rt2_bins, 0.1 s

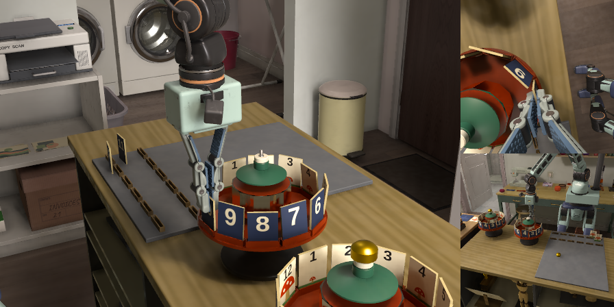R 425 -308 143, 0 0 -100, -100 -6 0, 2. Base. Camera 119 -1088 582, 37 84 -40, 91 -42 -3

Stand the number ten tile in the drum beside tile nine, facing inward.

0 128 128 128 128 128 128 224 128 128 128
